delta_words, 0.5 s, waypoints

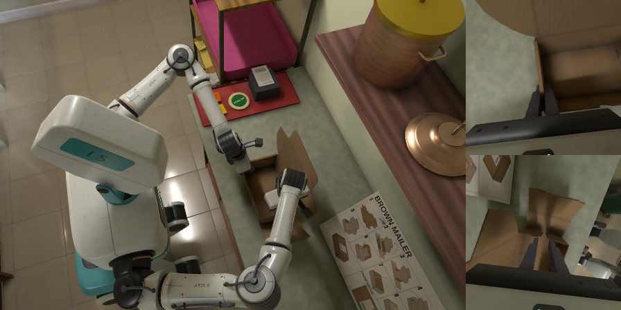R 184 1119 366, 1 100 2, -92 1 -39, 27. L 93 1195 555, 33 94 10, 29 0 -96, 8. Base. Camera 1215, 2 89 45, 100 -2 0

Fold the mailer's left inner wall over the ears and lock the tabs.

R left 14 up 19 away 73 tipaway 7 ccw 41 tipright 8 close 27 L left 1 down 1 away 1 tipaway 0 close 3 B500500500
